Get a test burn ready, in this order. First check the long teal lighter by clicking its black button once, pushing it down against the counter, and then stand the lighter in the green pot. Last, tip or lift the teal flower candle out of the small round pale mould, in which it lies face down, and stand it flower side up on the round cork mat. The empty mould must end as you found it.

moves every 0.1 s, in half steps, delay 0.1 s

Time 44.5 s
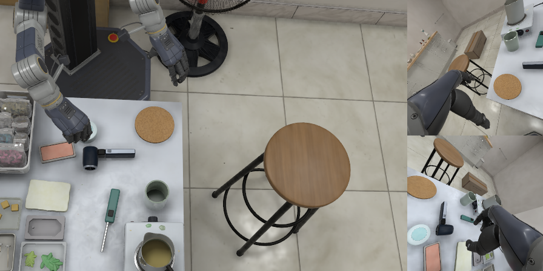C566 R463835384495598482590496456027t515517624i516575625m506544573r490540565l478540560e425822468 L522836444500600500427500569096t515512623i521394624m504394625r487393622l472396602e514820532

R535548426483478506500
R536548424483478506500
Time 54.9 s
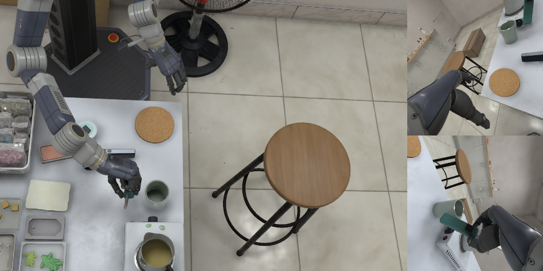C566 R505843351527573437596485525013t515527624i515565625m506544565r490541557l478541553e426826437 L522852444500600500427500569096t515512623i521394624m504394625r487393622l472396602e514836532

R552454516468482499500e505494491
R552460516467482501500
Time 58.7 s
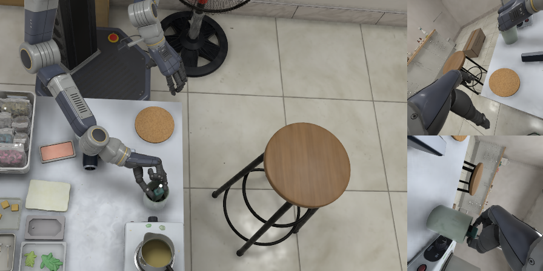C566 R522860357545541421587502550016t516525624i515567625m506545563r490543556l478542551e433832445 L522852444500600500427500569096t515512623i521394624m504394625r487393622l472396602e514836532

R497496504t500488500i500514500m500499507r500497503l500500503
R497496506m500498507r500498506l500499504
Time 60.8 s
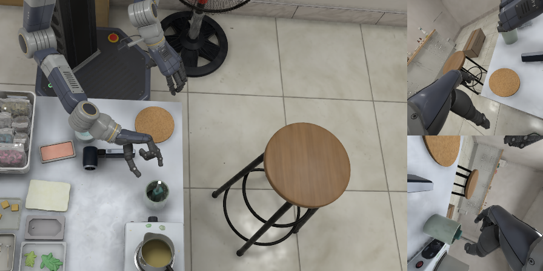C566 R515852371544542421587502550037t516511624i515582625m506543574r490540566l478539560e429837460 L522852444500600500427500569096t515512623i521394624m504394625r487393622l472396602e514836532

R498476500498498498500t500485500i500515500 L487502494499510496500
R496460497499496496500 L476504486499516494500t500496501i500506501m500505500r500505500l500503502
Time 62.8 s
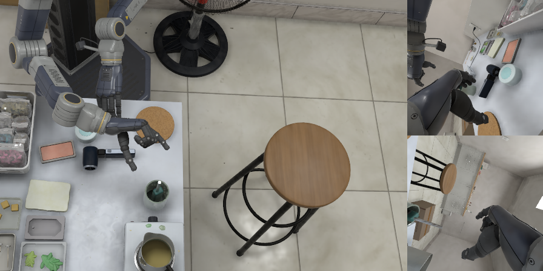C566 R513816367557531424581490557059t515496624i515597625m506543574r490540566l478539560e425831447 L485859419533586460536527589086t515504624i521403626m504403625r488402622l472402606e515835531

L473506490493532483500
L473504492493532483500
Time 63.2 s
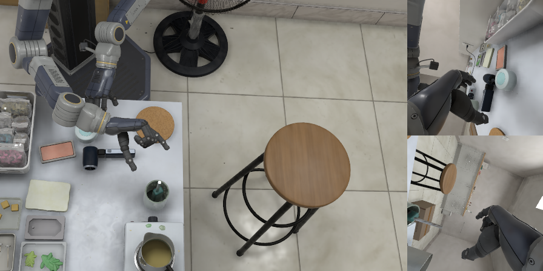C566 R513816367557531424581490557059t515496624i515597625m506543574r490540566l478539560e425831447 L479860416533579448558526577086t515504624i521403626m504403625r488402622l472402606e516835530

L475504492493530483500
L477504494493530481500
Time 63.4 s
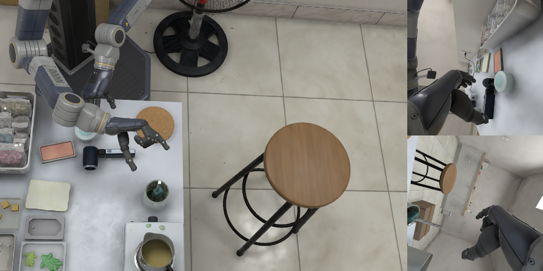C566 R513816367557531424581490557059t515496624i515597625m506543574r490540566l478539560e425831447 L476861415533575442568524569086t515504624i521403626m504403625r488402622l472402606e517835529

L477504494491532480500
L479506495493532481500
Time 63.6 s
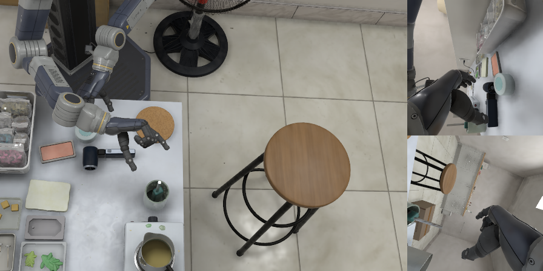C566 R513816367557531424581490557059t515496624i515597625m506543574r490540566l478539560e425831447 L474861414531571436577520560086t515504624i521403626m504403625r488402622l472402606e519834527

L481504495493530481500
L480504497493528481500
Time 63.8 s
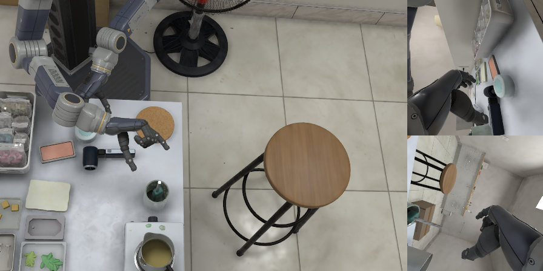C566 R513816367557531424581490557059t515496624i515597625m506543574r490540566l478539560e425831447 L471862412528566431586515549086t515504624i521403626m504403625r488402622l472402606e522832525

L482506497493528481500
L484516498494524483500
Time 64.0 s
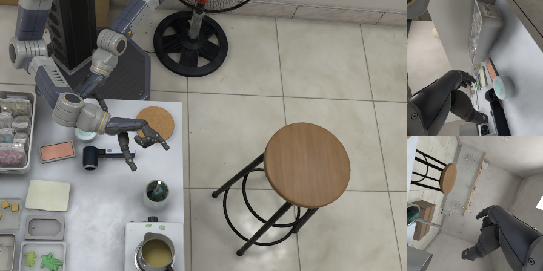C566 R513816367557531424581490557059t515496624i515597625m506543574r490540566l478539560e425831447 L468862411524561425593508537086t515504624i521403626m504403625r488402622l472402606e526829521

L488526498496520487500
L492534499497514491500
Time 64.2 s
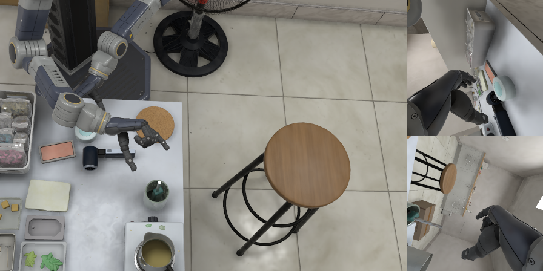C566 R513816367557531424581490557059t515496624i515597625m506543574r490540566l478539560e425831447 L467864411522559422595504530086t515504624i521403626m504403625r488402622l472402606e527828519

L498536500499506496500
L497528504
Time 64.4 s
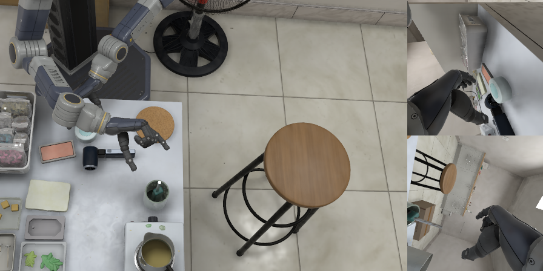C566 R513816367557531424581490557059t515496624i515597625m506543574r490540566l478539560e425831447 L466869410520557420597500524086t515504624i521403626m504403625r488402622l472402606e528826517

L497520504498502500500
L497510504
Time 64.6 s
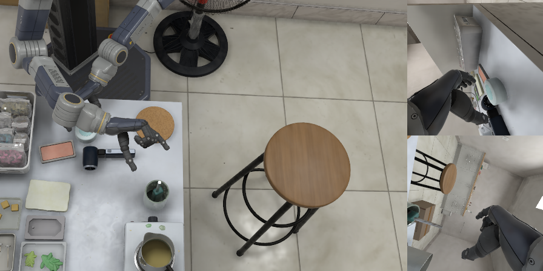C566 R513816367557531424581490557059t515496624i515597625m506543574r490540566l478539560e425831447 L466871410520557420597500524086t515504624i521403626m504403625r488402622l472402606e527827517

L499502504500500500500
hold
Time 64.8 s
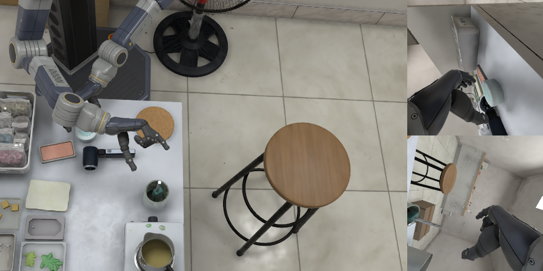C566 R513816367557531424581490557059t515496624i515597625m506543574r490540566l478539560e425831447 L466873410519556420597500523086t515504624i521403626m504403625r488402622l472402606e527827517

hold
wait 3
L499496504
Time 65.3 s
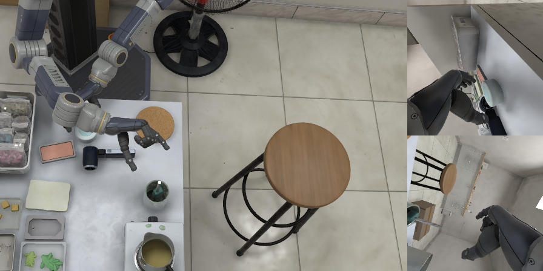C566 R513816367557531424581490557059t515496624i515597625m506543574r490540566l478539560e425831447 L466873410519557420597500523086t515504624i521403626m504403625r488402622l472402606e527827517

hold
hold
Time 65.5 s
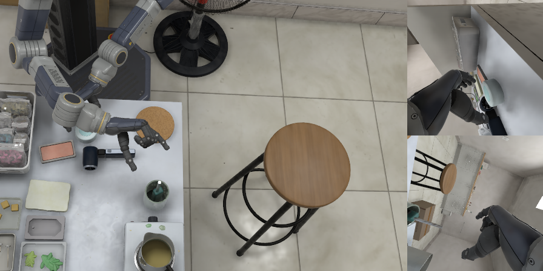C566 R513816367557531424581490557059t515496624i515597625m506543574r490540566l478539560e425831447 L466873411519557420597500523086t515504624i521403626m504403625r488402622l472402606e527827517

hold
L500508502
L500520502
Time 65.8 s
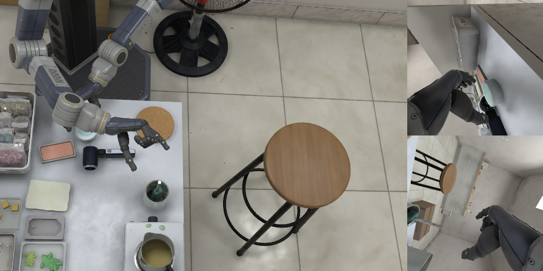C566 R513816367557531424581490557059t515496624i515597625m506543574r490540566l478539560e425831447 L466873411519557420597500523086t515504624i521403626m504403625r488402622l472402606e527827517

L499532504
L500538502
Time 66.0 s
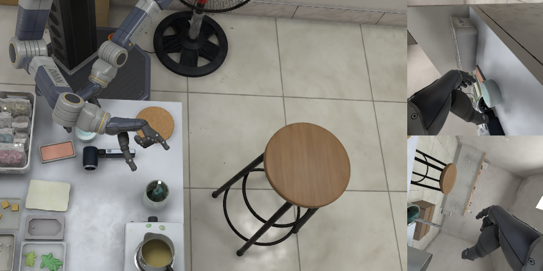C566 R513816367557531424581490557059t515496624i515597625m506543574r490540566l478539560e425831447 L466875411519557420597500523086t515504624i521403626m504403625r488402622l472402606e526827517

L500532502
L499522504
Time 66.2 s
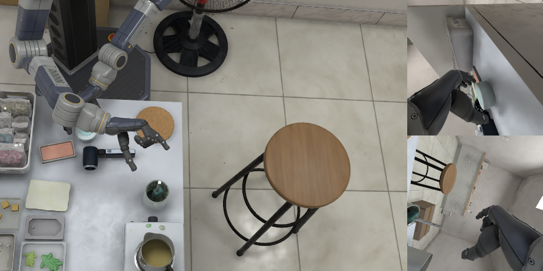C566 R513816367557531424581490557059t515496624i515597625m506543574r490540566l478539560e425831447 L466879410519557420597500523086t515504624i521403626m504403625r488402622l472402606e525827517

L499512504
hold
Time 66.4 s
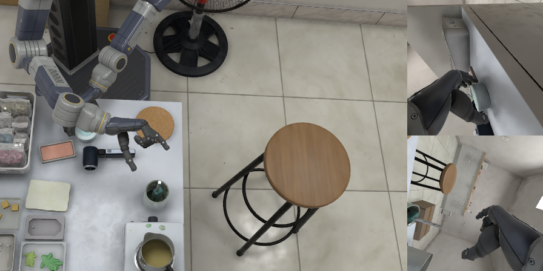C566 R513816367557531424581490557059t515496624i515597625m506543574r490540566l478539560e425831447 L466882411519557420597500523086t515504624i521403626m504403625r488402622l472402606e523828517

hold
Lt500495500i500503500m500504500r500504500l500502501
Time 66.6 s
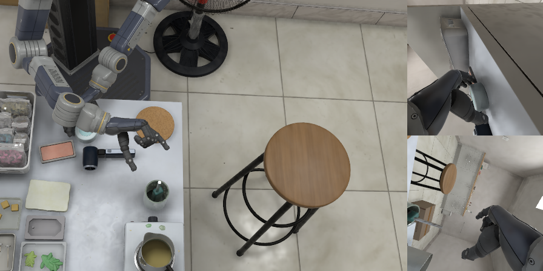C566 R513816367557531424581490557059t515496624i515597625m506543574r490540566l478539560e425831447 L466883411519557420597500523086t515504624i521403626m504403625r488402622l472402606e523828517

Lt500488500i500511500m500512500r500512500l501508503
Lt500488500i500511500m500512500r500512500l501509503
